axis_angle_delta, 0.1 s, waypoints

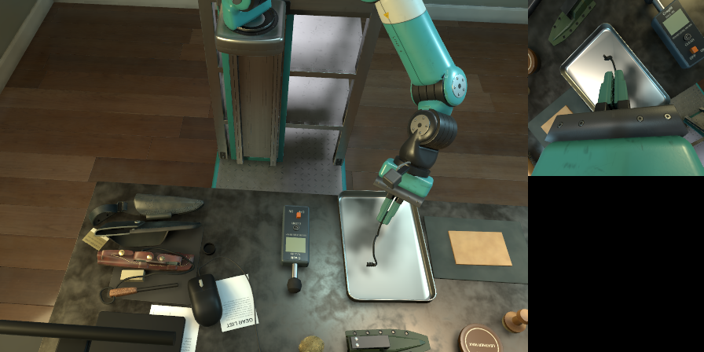R 719 206 124, 56 -31 -77, -49 -87 1, 2. Camera 1139 -16 855, -56 -3 -83, -6 100 1

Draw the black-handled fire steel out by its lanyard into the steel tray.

position: 0.0 0.8 -5.6; rotation: 0.45 -0.26 0.85 0.7; gripper: 0.0
